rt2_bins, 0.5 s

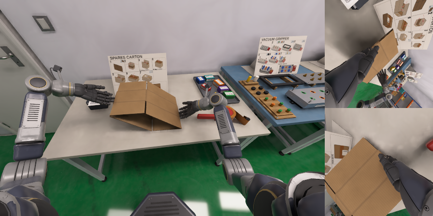R 596 -112 869, 19 98 -10, 36 -16 -92, 30, tips 56 104 74, 27 144 97, 4 154 101, -18 145 97, -40 122 85. L 588 237 1034, 22 -97 11, -36 2 93, 28, tips 55 -104 74, 27 -144 97, 5 -151 104, -17 -143 99, -40 -123 85. Base. Head -3 47. Camera 112 -3 1374, 68 -4 -73, -5 -100 0

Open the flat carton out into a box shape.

0 128 127 127 121 128 128 185 128 128 128 128 128 128 128 127 129 128 127 129 128 128 128 129 56 182 129 128 128 181 128 128 128 128 128 128 128 126 127 127 127 127 128 128 128 128 128 128 128 128
